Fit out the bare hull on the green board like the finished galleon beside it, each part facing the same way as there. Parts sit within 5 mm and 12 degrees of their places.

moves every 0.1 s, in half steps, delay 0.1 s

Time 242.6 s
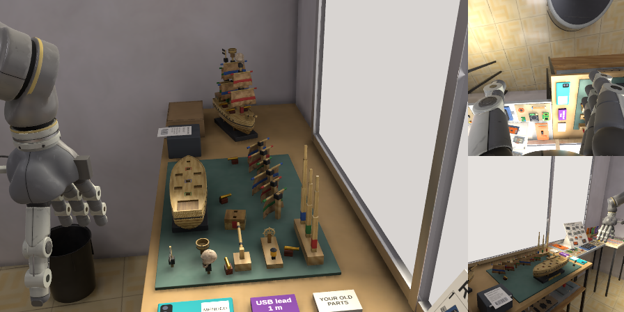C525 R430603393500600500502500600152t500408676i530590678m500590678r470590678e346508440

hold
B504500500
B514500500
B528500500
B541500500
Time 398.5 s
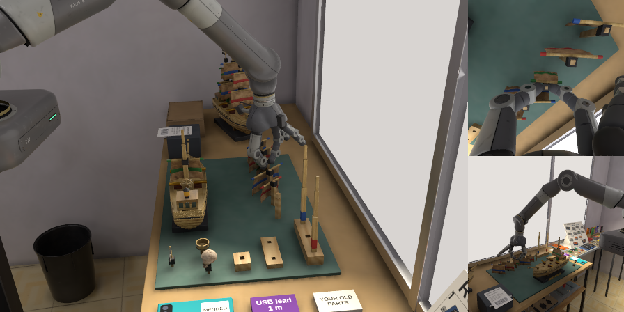C525 R516644548505600505570492571010t500482676i530625657m500515679r470624657e443512513

Rt500509496i500495505m500485493r500496504
Rt500510495i500493506m500483492r500493506
Rt500508497i500493506m500487495r500493506
Ri500492506m500488495r500492506
Ri500492506r500492506
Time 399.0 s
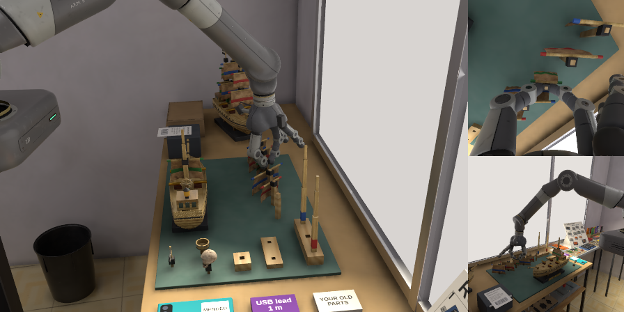C525 R516644548505600505570493571009t500483676i530617663m500514678r470617663e443512513

Ri500492506r500492506
R498500501i500492505r500492505
Ri500492505r500492505
Ri500492505r500492505
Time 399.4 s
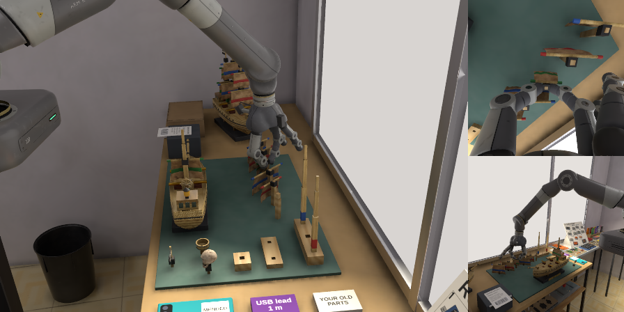C525 R516644548505600505570492571009t500483676i530608670m500514678r470608669e443512513

R500492500t500510496i500492504m500484493r500492505
R500478500t500512495m500481492r500493504
R497462499t500514494i500496502m500478490r500496502
R494450496500504500500t500509496i500495502m500486494r500497501
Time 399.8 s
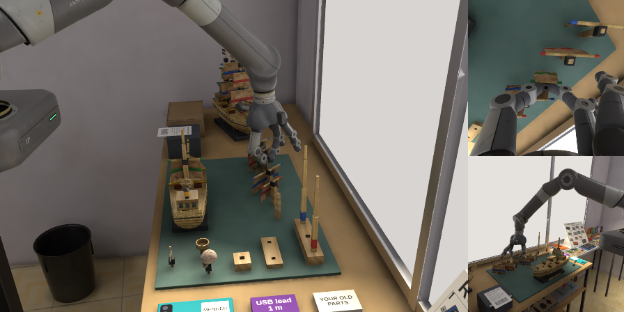C525 R516641548505600505570492571008t500483676i530599674m500514678r470600675e443511513

R483442487501510502500t500507497i500495502m500489495
R465436474499516503500r500498501e461436497
R449432463498522501500t500508497m500487495r500497501
R438430456500522500500t500510496m500484493
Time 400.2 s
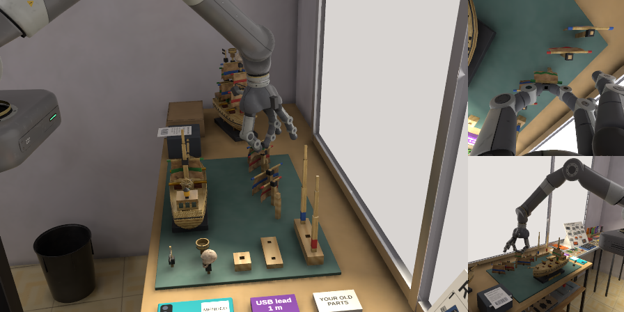C525 R509626543506600505577492563008t500483675i530595676m500514678r470597676e434495511

R434432451499522503500t500512495m500481492
R433436447499522504500t500514494m500478490
R431440448499522504500t500516493m500476488
R430442446499522503500t500517492m500474487
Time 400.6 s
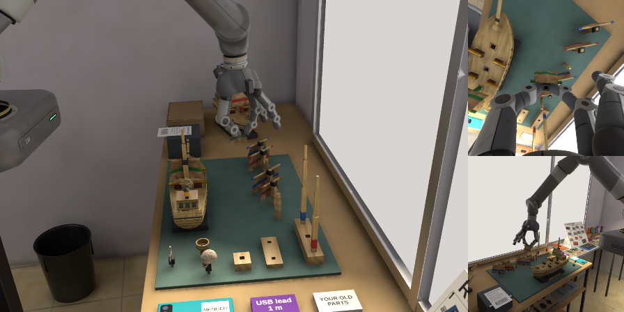C525 R495612532506600505587493549008t500483675i530594676m500514677r470594676e421478505

R430442444499520503500
R429444442499520503500
R428448440499522503500
R428452440499524503500
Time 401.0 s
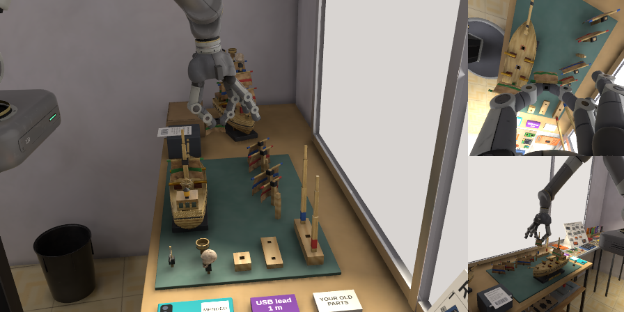C525 R479600520506600504594493534007t500483675i530594676m500514677r470594676e405464495

R431458437499524504500
R436466438499524504500
R450480443497522503500
R470496457497516503500
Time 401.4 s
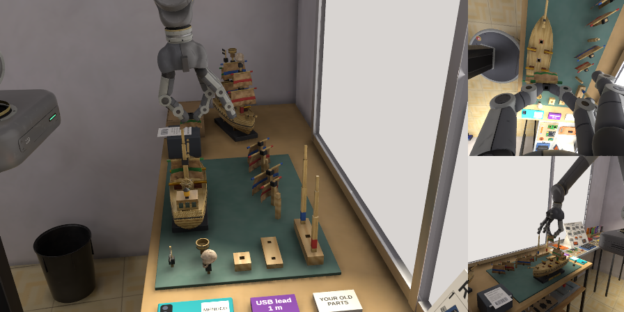C525 R467593508506600504598494519007t500483675i530594676m500514677r470594676e395457485

R487506475499510503500
Rt500515494m500477489
R499500496t500509497i500499501m500485494r500499500
Rt500507498m500489496
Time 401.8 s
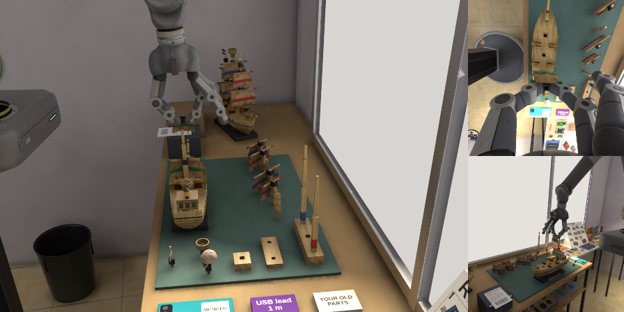C525 R464593503505600503599495513008t500483675i530594676m500514677r470594676e392455482

R500500500
Rr500501500
Ri500500499
hold
hold
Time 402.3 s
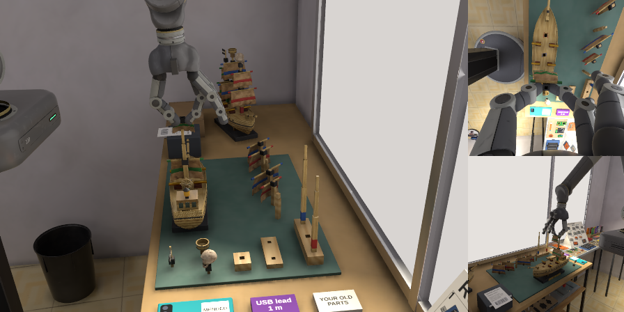C525 R464593503505600503599495513008t500482676i530593677m500514678r470595676e392455482

R500500489
R501500478
R501502472
R501504472
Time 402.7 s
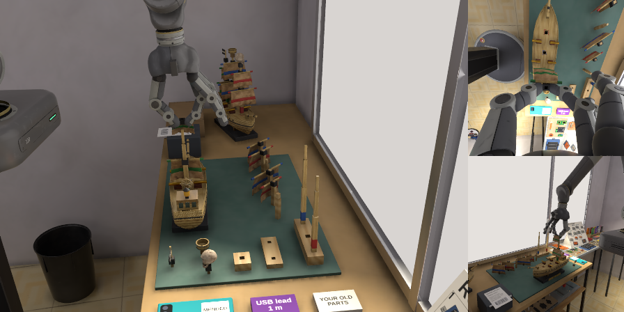C525 R464593500505600503599495513008t500482676i530594676m500514678r470595676e392455480

R501506478
R501508485
R500510494
R499510498
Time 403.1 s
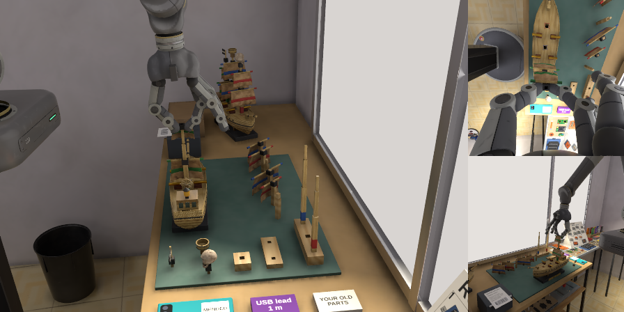C525 R464595496505600503599495513008t500483676i530594676m500514678r470595676e393455480

R500506500
hold
hold
R500510500
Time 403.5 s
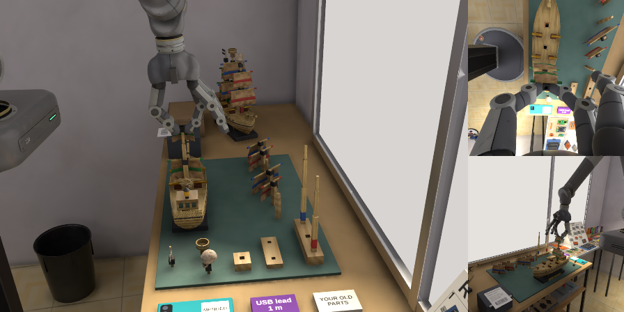C525 R464596496505600503599495513008t500483676i530594676m500514678r470595676e394456481

R500520500
R500528500
R500530500
R500524500
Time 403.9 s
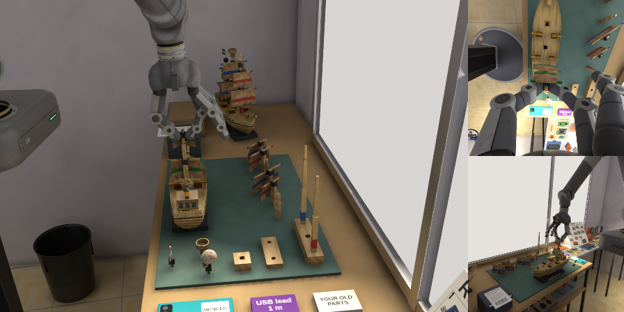C525 R464601496504600503599495513008t500483676i530594676m500514678r470595676e398457483

R500514500
R499508498
hold
hold
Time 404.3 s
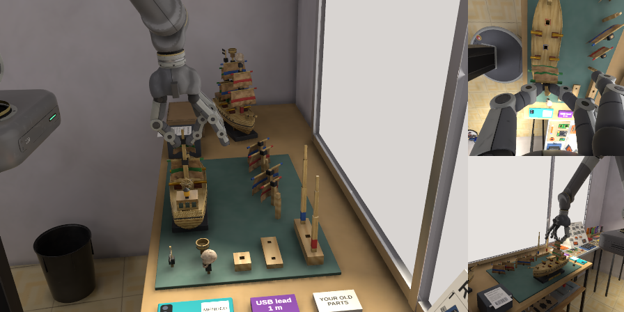C525 R464603496505600503599495513008t500483676i530594676m500514678r470595676e399458484

hold
Rt500506498m500491497
Rt500502499m500497499
Rt500499500m500501500
Rt500498500m500502500
Rt500496500m500503500
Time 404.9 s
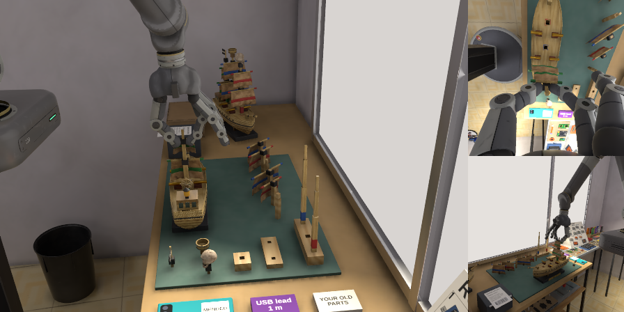C525 R464603496505600503599495513011t500482676i530594676m500516678r470595676e399458484

Rt500495500m500504500
Rt500494500i500514493m500505500r500515492
Rt500497500i500522488r500520489
Rt500498500i500519489m500503500r500523485
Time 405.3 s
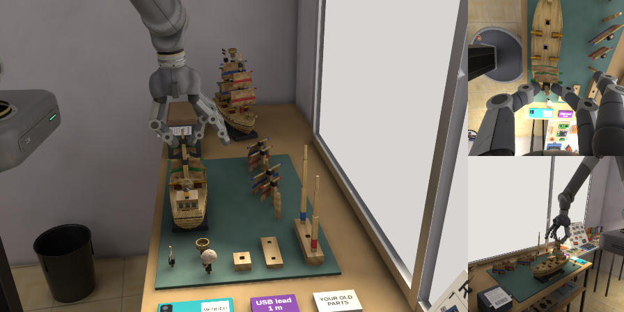C525 R464604496505600503599495513022t500476676i530605671m500521678r470606671e399458484

Ri500514491r500516489
Ri500511492r500511491
Ri500509493
Ri500506495r500503497
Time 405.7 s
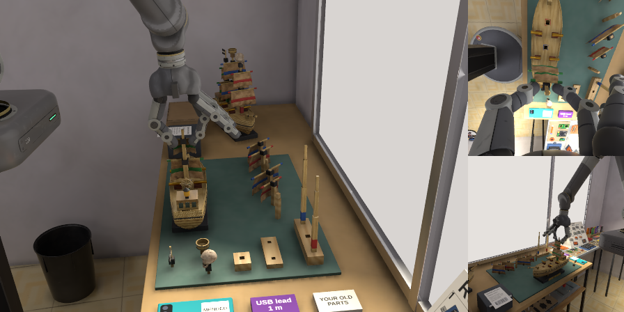C525 R464603496505600503599495513023t500475676i530620661m500522678r470622659e399458484

Rr500502498
hold
R500496500
R500482500e485496501
R500466500
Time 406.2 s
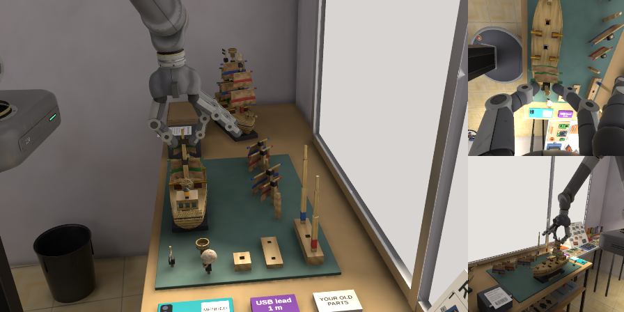C525 R464603496504600503599495513024t500475676i530624657m500522678r470624657e398458484

R500452500
R502446499
R514454497
R530468496500502500500
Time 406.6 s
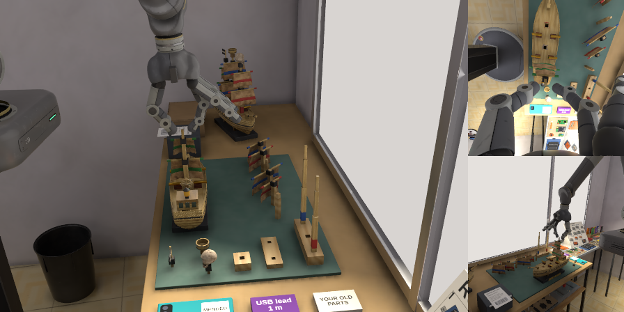C525 R464594496505600503599495513024t500475676i530624657m500522678r470624657e392455480

R559478492
R580486487497500499500
R594492484497502499500
R600498484499502498500
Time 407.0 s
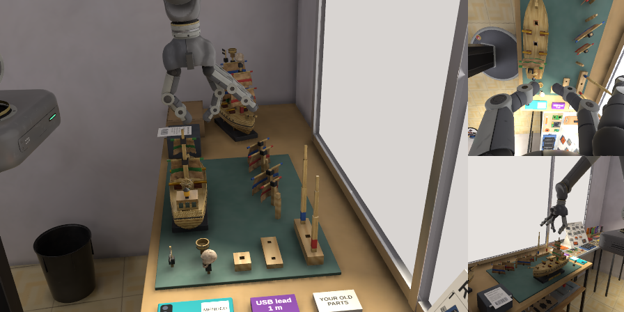C525 R479588494505600502599494512024t500475676i530624657m500522678r470624657e400458484

R602504483
R600506484
R600510484501502496500
R600512484
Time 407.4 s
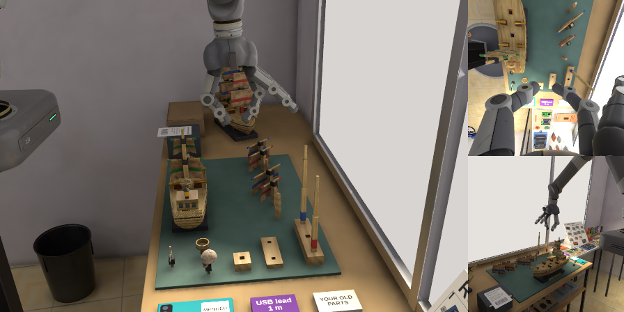C525 R501589491505600502599494511024t500475676i530624657m500522678r470624657e416467488

R600516482499502496500e570552513
R598520483e570556512
R592524485e567558504
R582528486501502496500
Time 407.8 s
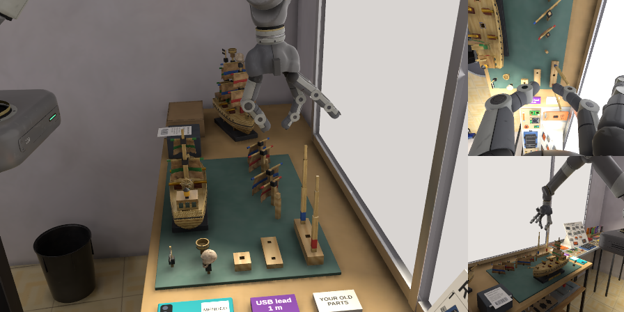C525 R520592488507600501599493510024t500475676i530624657m500522678r470624657e428476491

R556530491
R530526496
R512514498
hold
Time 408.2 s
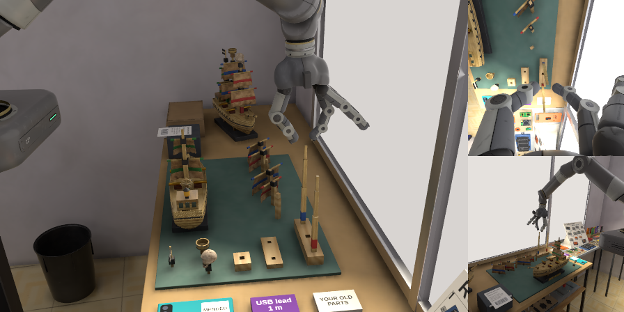C525 R534598486508600501599492509024t500475676i530624657m500522678r470624657e439487490

hold
hold
hold
hold
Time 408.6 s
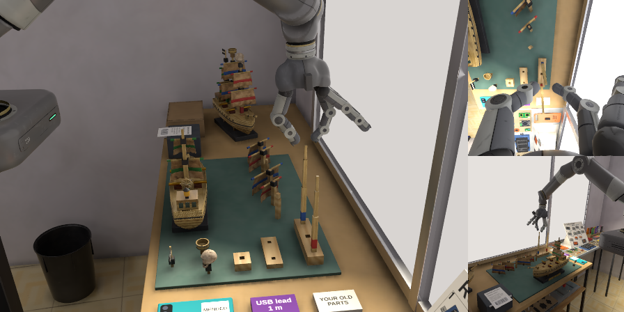C525 R534599486508600501599492509024t500475676i530624657m500522678r470624657e439487490

hold
R500512500
R500528500
R500544500
R502550499
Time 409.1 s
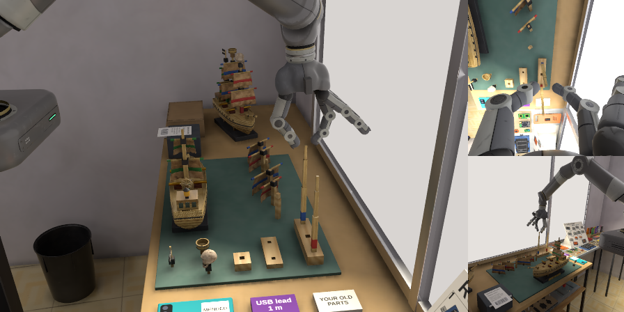C525 R534601486508600501599492509024t500475676i530624657m500522678r470624657e440488490

R500554500
R499554498
R499550498
R500544500
